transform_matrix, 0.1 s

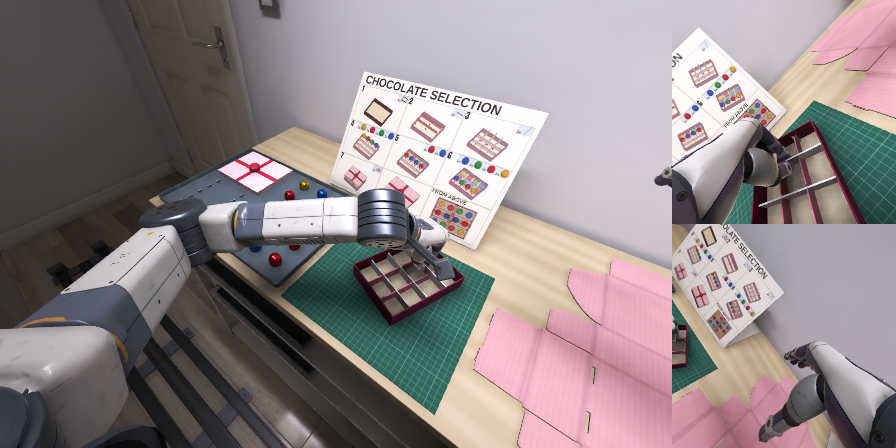R 476 -319 272, 0 0 -100, 100 0 0, 96, tips 15 -12 123, 21 106 124, 4 106 125, -13 107 122, -28 104 102. L 510 -57 31, 9 -8 -99, -77 63 -12, 0, tips 15 -40 124, 16 -53 126, 7 -44 68, -10 -41 61, -21 -40 55. Base. Head 15 44. Camera 129 22 482, 69 19 -70, 26 -96 0
right matrix: 0.001 1.000 0.000 0.476 1.000 -0.001 0.001 -0.319 0.001 0.000 -1.000 0.272; gripper: 0.096; thumb: 0.015 -0.012 0.123; index: 0.021 0.106 0.124; middle: 0.004 0.106 0.125; ring: -0.013 0.107 0.122; little: -0.028 0.104 0.102
left matrix: -0.636 -0.767 0.089 0.510 -0.772 0.631 -0.081 -0.057 0.006 -0.120 -0.993 0.031; gripper: 0.000; thumb: 0.015 -0.040 0.124; index: 0.016 -0.053 0.126; middle: 0.007 -0.044 0.068; ring: -0.010 -0.041 0.061; little: -0.021 -0.040 0.055
base: 0.000 0.000 0.000
head: 0.268 0.773

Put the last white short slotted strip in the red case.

left matrix: -0.636 -0.767 0.090 0.513 -0.772 0.631 -0.080 -0.059 0.005 -0.120 -0.993 0.030; thumb: 0.016 -0.044 0.123; index: 0.017 -0.048 0.124; little: -0.021 -0.040 0.056
